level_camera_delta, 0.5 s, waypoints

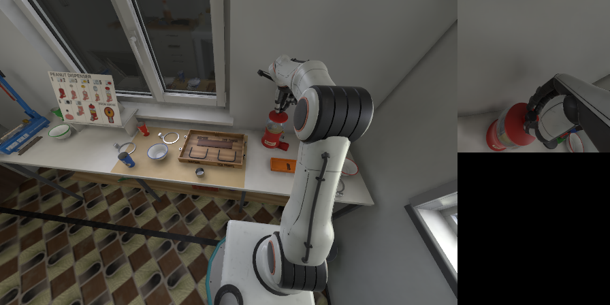R 296 529 733, 0 100 0, 74 0 67, 25, tips 21 41 177, 34 86 178, 8 88 178, -14 60 80, -31 59 72. Base. Camera 1589, 0 79 62, 100 0 0

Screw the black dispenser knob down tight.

R500502500500500500524t500488498i500515500m501513500r500498509l501497507 B500500500
